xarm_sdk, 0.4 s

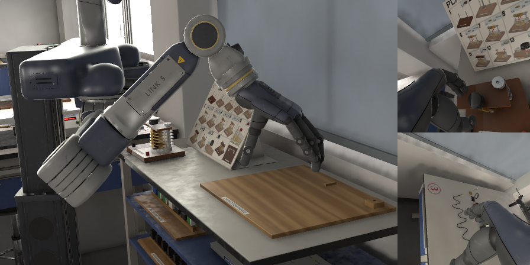R 401 -490 360, 0 0 -100, 97 -26 0, 96, tips 15 -12 123, 21 106 124, 4 106 125, -13 107 122, -28 104 102. L 86 856 177, 0 -1 -100, -65 -76 1, 45, tips 15 -17 124, 23 -76 125, 6 -77 125, -10 -40 66, -21 -39 60. Base. Camera 266 -1450 651, 0 97 -24, 100 -2 -5
right.set_servo_cartesian([401.2, -489.6, 359.8, -180.0, 0.2, 75.0])
right.set_gripper_position(850)
right.move_thumb(15.0, -12.1, 123.1)
right.move_index(21.1, 105.7, 124.2)
right.move_middle(4.0, 106.3, 125.3)
right.move_ring(-12.5, 106.7, 121.6)
right.move_little(-28.1, 104.4, 102.2)
left.set_servo_cartesian([85.7, 855.9, 176.7, 179.6, -0.1, -40.6])
left.set_gripper_position(395)
left.move_thumb(15.4, -17.0, 124.2)
left.move_index(23.4, -76.2, 125.0)
left.move_middle(6.2, -77.1, 125.4)
left.move_ring(-10.0, -40.1, 65.8)
left.move_little(-20.9, -39.2, 59.5)
base.move(0.0, 0.0, 0.0)

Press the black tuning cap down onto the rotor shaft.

right.set_servo_cartesian([400.7, -489.6, 359.9, -179.9, 0.2, 75.0])
right.move_thumb(14.9, -12.0, 123.1)
left.set_servo_cartesian([99.4, 859.2, 143.7, 179.7, -0.2, -40.6])
left.set_gripper_position(397)
left.move_thumb(15.5, -16.8, 124.2)
left.move_index(23.4, -76.4, 125.0)
left.move_middle(6.1, -77.3, 124.7)
left.move_little(-21.3, -39.1, 59.0)
base.move(-0.1, 0.2, 0.0)
